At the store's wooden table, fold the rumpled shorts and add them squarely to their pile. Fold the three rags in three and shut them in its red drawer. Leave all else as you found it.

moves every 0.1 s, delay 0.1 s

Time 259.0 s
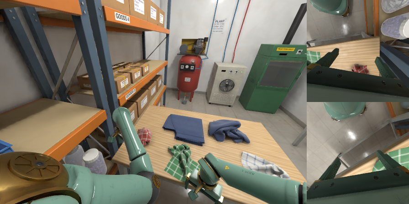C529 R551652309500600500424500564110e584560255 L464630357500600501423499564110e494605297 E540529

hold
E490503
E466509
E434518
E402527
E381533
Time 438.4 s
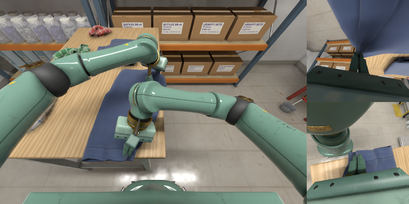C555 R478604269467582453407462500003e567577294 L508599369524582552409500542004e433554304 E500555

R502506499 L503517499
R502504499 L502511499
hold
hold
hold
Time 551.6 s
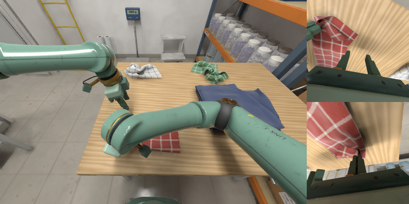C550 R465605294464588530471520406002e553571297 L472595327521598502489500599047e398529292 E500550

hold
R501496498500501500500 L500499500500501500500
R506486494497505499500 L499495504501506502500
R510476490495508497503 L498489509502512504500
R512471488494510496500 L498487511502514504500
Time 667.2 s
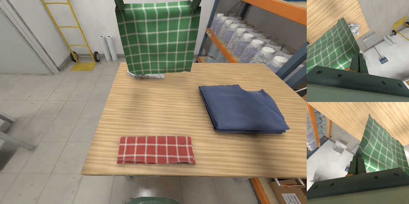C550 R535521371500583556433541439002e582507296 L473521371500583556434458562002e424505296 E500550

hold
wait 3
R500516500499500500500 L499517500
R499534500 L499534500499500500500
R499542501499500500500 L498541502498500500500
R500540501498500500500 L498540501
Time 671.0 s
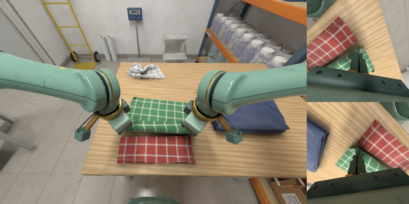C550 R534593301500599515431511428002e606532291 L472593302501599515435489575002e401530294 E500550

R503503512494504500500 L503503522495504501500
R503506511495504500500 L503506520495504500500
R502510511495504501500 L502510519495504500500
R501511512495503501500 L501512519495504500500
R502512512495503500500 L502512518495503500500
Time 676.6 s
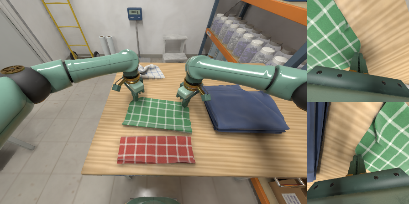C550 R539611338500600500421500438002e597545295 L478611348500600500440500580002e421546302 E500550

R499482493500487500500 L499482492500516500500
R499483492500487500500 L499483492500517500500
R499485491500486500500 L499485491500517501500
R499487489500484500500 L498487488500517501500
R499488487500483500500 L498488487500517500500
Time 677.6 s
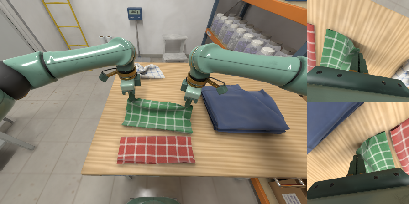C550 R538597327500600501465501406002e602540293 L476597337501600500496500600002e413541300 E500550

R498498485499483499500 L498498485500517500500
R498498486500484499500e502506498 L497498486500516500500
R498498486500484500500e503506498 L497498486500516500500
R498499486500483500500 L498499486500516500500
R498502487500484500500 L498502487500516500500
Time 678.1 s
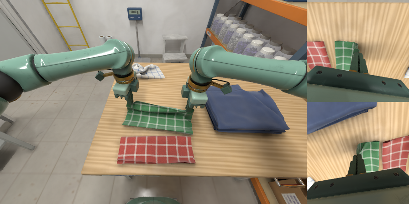C550 R536596320500600500497500400002e604542292 L475596329500600500528499596002e409542299 E500550

R498505488500485500500 L498505488500516500500
R499507488500485500500 L498507489499515501500
R499507489500485500500 L498507489499515501500
R498507489500485500500 L498506489500515500500
R498507489499485499500 L498507489500515500500
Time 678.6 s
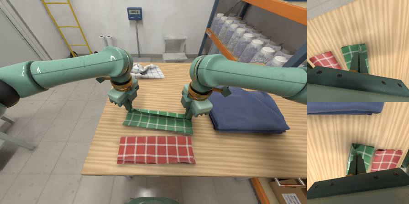C550 R535599313499600500527501404002e605545291 L474599323500600500555500583002e406545297 E500550

R498509490500485499500 L499509490500515500500
R499511492500485500500 L499512492500514500500
R499512493500486500500 L499513493500514500500
R499511494500487500500 L499512493500514500500
R499507495500492500500 L499506495500508500500
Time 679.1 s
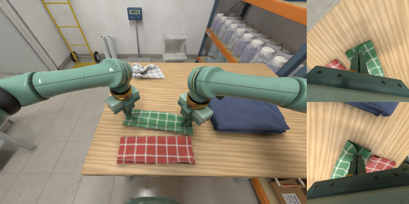C550 R535604308500600500553500415002e605550290 L473604318500600500576500565002e405551295 E500550

L500502498
hold
R500500500500500500500
hold
hold
R500502497 L500502498
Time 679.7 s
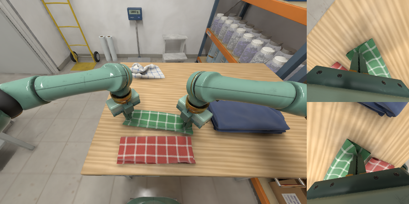C550 R534606307500600500559500419002e605552290 L473606317500600500581500559002e404553295 E500550

R500504496500500500507 L499504496500501500507
R500503497 L499503496
R500501498 L499501498
hold
R500500499500500500508 L500500499500500500508
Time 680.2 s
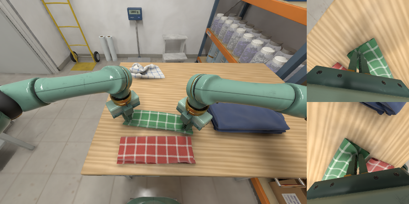C550 R535608306500600500559500419008e605553289 L473608316500600500581500559008e404554294 E500550

hold
R501499498 L499500499
R504500494 L494500496
R507501490 L490501492
R509502487 L488502490
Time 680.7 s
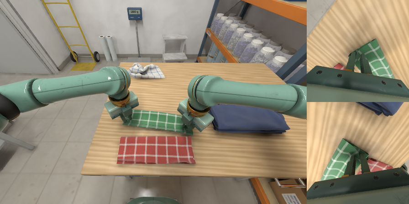C550 R536608304500600500559500419016e607553288 L471608314500600500581500559016e401554293 E500550

R509502487500500500503 L488502491500500500503
R506504492 L492503494e492506493
R502503497500500500505 L496503498500499500505
R503493501500504500500 L498493502500495500500
R504481504500509500506 L498481505500491500506
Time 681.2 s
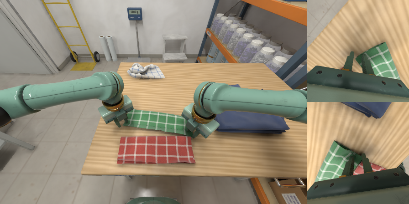C550 R539608301500600500557500418024e610553285 L467608312500600500579500561024e398555290 E500550

R505475505500511500500 L497475506500489500500
R505475506500512500504 L497475507500488500504
R505478508500513500500 L498477509500487500500
R505480509499514500503 L498480510500486500503
R505481510499514500500 L498481511500486500500
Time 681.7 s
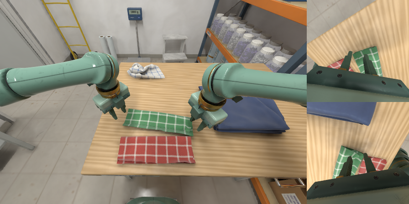C550 R542597304500600500538500408037e612545286 L466597316500600500564500576037e397547292 E500550

R505481510500514500504 L498481512500486500504
R505481510500514500500 L499481511500486500500
R506482510500514500503 L499481511500487500503
R506482510500514500500 L498481511500486501500
R505483509500513500500 L498483510500487500500
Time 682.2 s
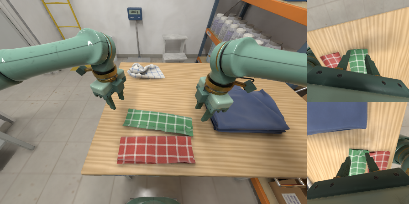C550 R545587310499600500512500401044e613536285 L465587323500600500542500591044e398538293 E500550

R503489505500508500500 L499489506500492500500
hold
R500499500
hold
E498501
E482503
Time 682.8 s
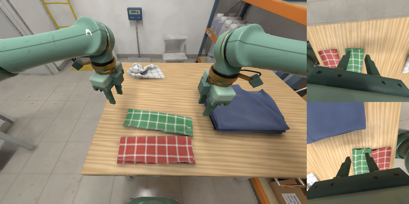C550 R546583312499600500502500400044e613532285 L464583325500600500532500595044e399534294 E500550

E454507
E419513
E391518
E374520
E373520
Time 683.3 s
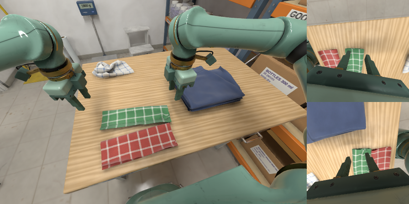C553 R514582324499600500537500407044e586531322 L433582307500600500497500600044e383532255 E479553

E387518
E416514
E451508
hold
hold
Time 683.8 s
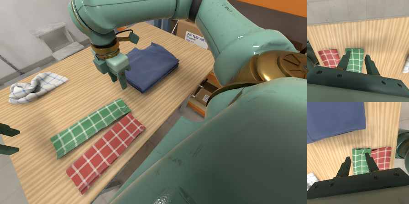C558 R468580320500600499577500436044e533530353 L405580267500600500450500586044e386531197 E451558

hold
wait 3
E504499
E523497
E553494
E587490
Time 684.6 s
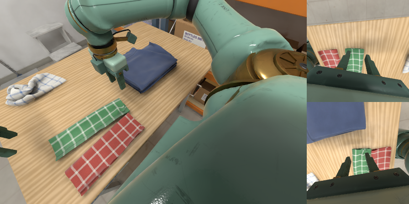C558 R469581321500600499576500435044e534530353 L405581268500600500451500587044e386531198 E451558

E614486
E628485
E626485
E608487
E577491
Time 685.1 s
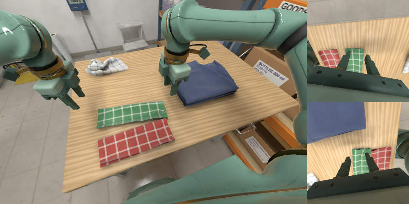C553 R528582321499600500522500402044e599531308 L446582317500600500512500599044e388532273 E488553

hold
hold
hold
hold
hold
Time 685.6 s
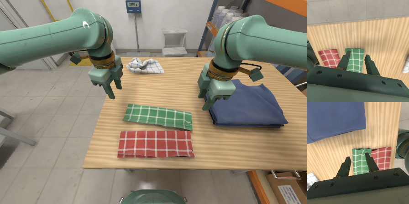C552 R545582313499600500502500400044e613532286 L464582325500600500532500595044e399533294 E500552

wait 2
B499499498
B497496491
B493491480
B488485468
B484480458
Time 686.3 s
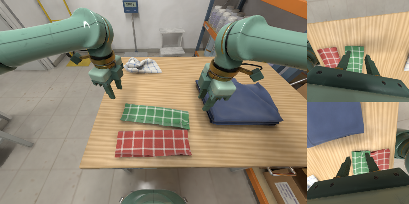C552 R546582313500600500502500400044e616532283 L464582325500600500532500595044e402533294 E500552

B481477449
B478473441
B475470434
B473467429
B472466425
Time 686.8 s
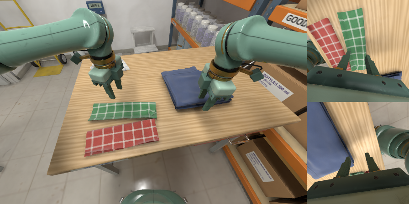C552 R546582313499600500502500400044e613532285 L464582325500600500532500595044e399533294 E500552

B471465423
B470465423
B471466425
B473467428
B475469434
